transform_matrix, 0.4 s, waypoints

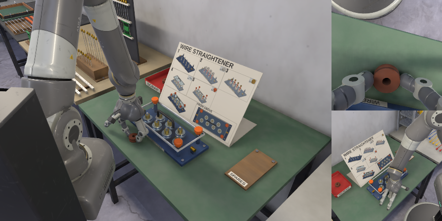R 415 -68 24, 0 0 -100, 52 86 0, 35, tips 0 -30 176, 30 125 157, 0 28 178, -30 125 157. Base. Camera -335 -333 725, 79 14 -60, 14 -99 -4
matrix: -0.856 0.518 -0.001 0.415 0.518 0.856 0.001 -0.068 0.001 0.000 -1.000 0.024; gripper: 0.035; thumb: 0.000 -0.030 0.176; index: 0.030 0.125 0.157; middle: 0.000 0.028 0.178; ring: -0.030 0.125 0.157
base: 0.000 0.000 0.000

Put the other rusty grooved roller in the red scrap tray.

matrix: -0.856 0.518 -0.001 0.416 0.518 0.856 0.001 -0.068 0.001 0.000 -1.000 0.037; gripper: 0.017; thumb: 0.000 -0.018 0.172; index: 0.030 0.112 0.167; middle: 0.000 0.007 0.172; ring: -0.030 0.113 0.166
